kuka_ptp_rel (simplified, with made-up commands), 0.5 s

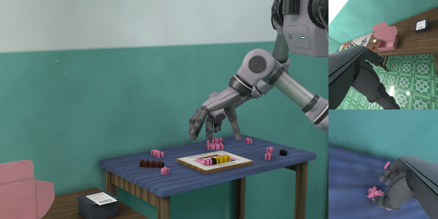R joints -14 44 59 8 -51 97, 235 -742 53, 1 0 -100, -7 -100 0, 35, tips 15 22 124, 23 71 125, 5 72 125, -11 40 66, -27 38 59. L joints -7 23 140 26 -91 2, 393 287 310, 2 2 -100, -95 32 -1, 96, tips 15 12 123, 26 -105 124, 5 -106 125, -16 -106 122, -40 -102 103. Torso joints 728. Base. Camera 626 1558 611, -7 -98 -18, -100 8 -1

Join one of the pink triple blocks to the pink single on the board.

R: PTP_REL {A1 -0.01, A2 -0.11, A3 -0.27, A4 -0.12, A5 0.28, A6 0.04}
R: GRIP(35.0)
